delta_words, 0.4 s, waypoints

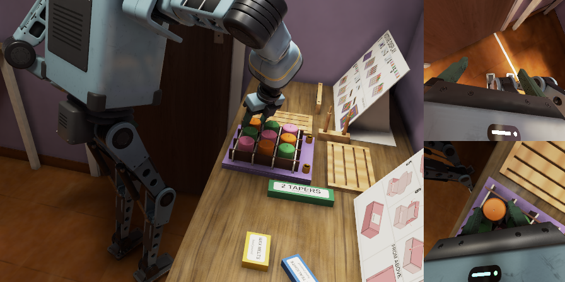R 154 573 984, -18 92 34, 88 -1 48, 58. L -336 810 1375, 48 84 26, 57 -7 -82, 110. Base. Camera 1447, 2 55 83, 100 -3 0

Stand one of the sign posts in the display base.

R right 14 up 51 away 2 tipnear 1 tipright 1 close 6 B500500500
